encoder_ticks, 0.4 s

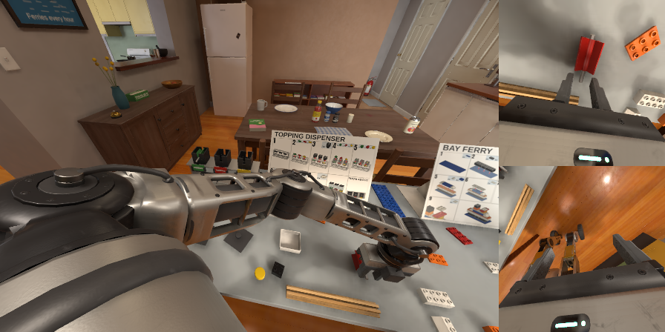R joints 103 78 -98 143 -84 91 -116, 271 -259 260, 0 0 -100, 0 -100 0, 110. L joints 66 -5 -93 50 -108 75 94, 479 -51 36, 0 0 -100, 58 -82 0, 32. Torso joints 473. Base. Head 45 38. Camera 101 61 579, 56 56 -61, 71 -71 0
3220,2941,938,3672,1089,3084,730,110,2801,1988,991,2621,814,2898,3117,32,473,0,0,2048,2560,2479

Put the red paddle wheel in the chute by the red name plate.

3220,2941,938,3672,1089,3084,730,110,2785,1975,985,2588,808,2878,3103,32,473,0,0,2048,2560,2479
